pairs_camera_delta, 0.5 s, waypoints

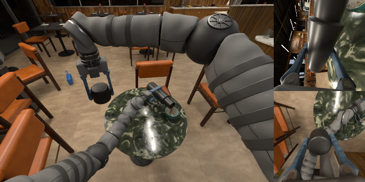R -159 10 495, 0 74 68, 94 -22 24, 75. L 162 10 851, 70 -30 65, -16 82 55, 75. Camera 683, 0 -74 -67

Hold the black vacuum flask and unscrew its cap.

R: position x=+0 y=+0 z=+0 grip=-10 | L: position x=+1 y=-2 z=-3 rotation rx=+0.7 ry=-0.2 rz=+0.2 grip=-9
